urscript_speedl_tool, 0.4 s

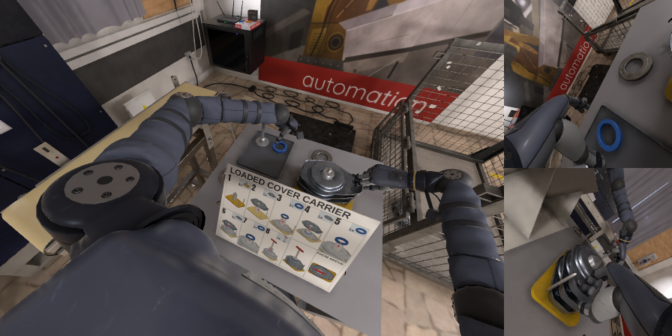R 418 560 325, -14 94 31, -91 -25 33, 18, tips 15 30 125, 23 63 126, 6 63 125, -10 39 64, -22 40 57. L 156 566 597, -14 97 18, -75 1 -66, 90, tips 15 6 124, 24 -99 126, 6 -99 125, -10 -41 66, -21 -39 60. Base. Head 38 54. Camera 1356, 0 81 59, 100 0 0

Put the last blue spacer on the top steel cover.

speedl(in_tool([0.000, 0.000, 0.000, 0.00, 0.00, 0.00]), a=5) # right
rq_move(208) # right
set_thumb([0.000, 0.000, 0.000]) # right
set_index([0.000, 0.000, 0.000]) # right
set_middle([0.000, 0.000, 0.000]) # right
set_ring([0.000, 0.000, 0.006]) # right
set_little([0.002, 0.000, 0.003]) # right
speedl(in_tool([-0.033, -0.016, 0.043, -0.07, -0.05, -0.20]), a=5) # left
rq_move(17) # left
set_thumb([0.000, 0.000, 0.000]) # left
set_index([0.000, 0.000, 0.000]) # left
set_middle([0.000, 0.000, 0.000]) # left
set_ring([0.000, 0.000, 0.000]) # left
set_little([0.000, 0.000, 0.000]) # left
set_base([0.000, 0.000, 0.000])
set_head([0.00, 0.00])
